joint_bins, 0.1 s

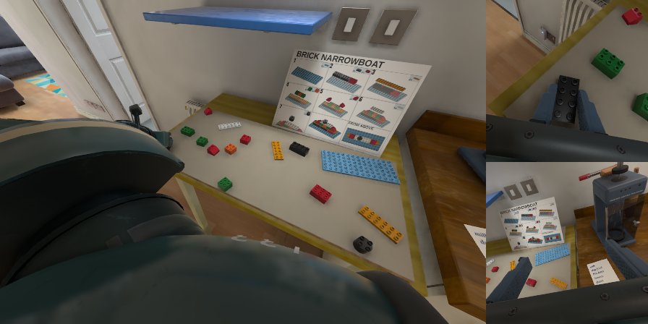R joints 49 76 17 138 -86 86 39, 346 -273 388, 87 33 -38, 34 -94 -5, 110. L joints 70 130 -103 134 -156 42 85, 248 578 36, 53 50 -69, 68 -73 -1, 30. Torso joints 355. Base. Head 41 47. Camera 89 53 423, 51 45 -73, 66 -75 0

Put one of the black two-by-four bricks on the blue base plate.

129 129 127 128 128 127 128 255 122 131 140 131 140 126 120 1 128 128 128 128 128 128
